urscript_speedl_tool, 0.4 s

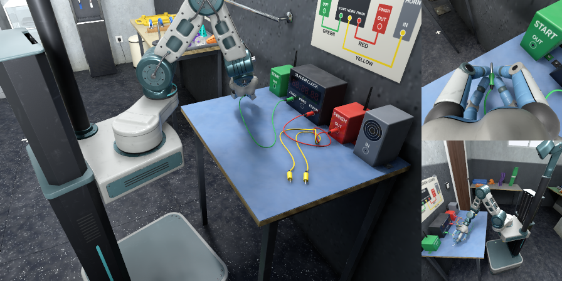R 123 546 1124, 13 64 76, 61 55 -57, 16, tips 0 -16 158, 17 0 158, 0 18 158, -19 0 158. Base. Camera 614, -2 58 81, 100 4 0

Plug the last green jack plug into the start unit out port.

speedl(in_tool([0.071, 0.003, 0.050, -0.58, 0.57, 0.68]), a=5)
rq_move(254)
set_thumb([0.000, 0.000, 0.000])
set_index([0.000, 0.000, 0.000])
set_middle([0.000, -0.003, -0.003])
set_ring([0.003, 0.000, -0.003])
set_base([0.000, 0.000, 0.000])
